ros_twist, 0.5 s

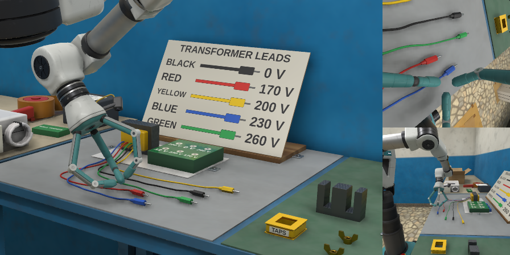R 413 -28 23, 4 -63 -78, -70 -57 43, 21, tips 0 -17 167, 15 9 167, -15 9 168. Camera -420 -819 432, 77 59 -24, 61 -79 2

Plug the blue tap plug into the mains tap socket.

twist: {linear: {x: 0.011, y: -0.043, z: -0.049}, angular: {x: 0.00, y: 0.00, z: 0.03}}
gripper: {position: 0.021}
thumb: {thumb_x: 0.000, thumb_y: 0.000, thumb_z: 0.000}
index: {index_x: 0.000, index_y: 0.000, index_z: 0.000}
middle: {middle_x: 0.000, middle_y: 0.000, middle_z: 0.000}
